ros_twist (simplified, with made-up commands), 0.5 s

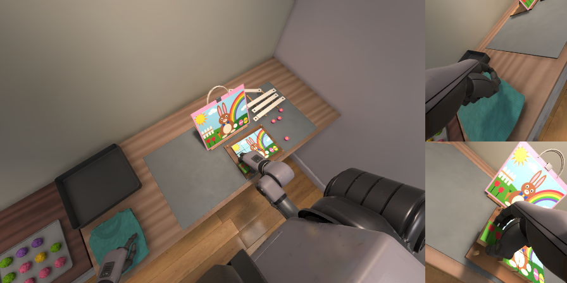R 228 -270 71, 0 1 -100, 100 -4 0, 46, tips 15 16 124, 23 76 125, 5 76 125, -12 42 56, -28 40 51. L 259 328 94, -2 0 -100, -85 53 1, 0, tips 33 -78 94, 26 -110 122, 5 -40 64, -11 -37 58, -27 -36 54. Base. Head -39 69. Camera 203 -36 827, 28 -23 -93, -63 -77 0

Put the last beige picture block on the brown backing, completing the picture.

right_twist: {linear: {x: 0.000, y: 0.000, z: 0.000}, angular: {x: 0.00, y: 0.00, z: 0.00}}
right_gripper: {position: 0.031}
right_thumb: {thumb_x: 0.000, thumb_y: 0.000, thumb_z: 0.000}
right_index: {index_x: 0.000, index_y: 0.000, index_z: 0.000}
right_middle: {middle_x: 0.000, middle_y: 0.000, middle_z: 0.000}
right_ring: {ring_x: 0.000, ring_y: 0.000, ring_z: 0.000}
right_little: {little_x: 0.000, little_y: 0.000, little_z: 0.000}
left_twist: {linear: {x: 0.000, y: 0.000, z: 0.000}, angular: {x: 0.00, y: 0.00, z: 0.00}}
left_gripper: {position: 0.000}
left_thumb: {thumb_x: 0.000, thumb_y: 0.000, thumb_z: 0.000}
left_index: {index_x: 0.000, index_y: 0.000, index_z: 0.000}
left_middle: {middle_x: 0.000, middle_y: 0.000, middle_z: 0.000}
left_ring: {ring_x: 0.000, ring_y: 0.000, ring_z: 0.000}
left_little: {little_x: 0.000, little_y: 0.000, little_z: 0.000}
cmd_vel: {linear: {x: -0.039, y: -0.027}, angular: {z: -0.137}}
head: {pan: 0.00, tilt: 0.00}
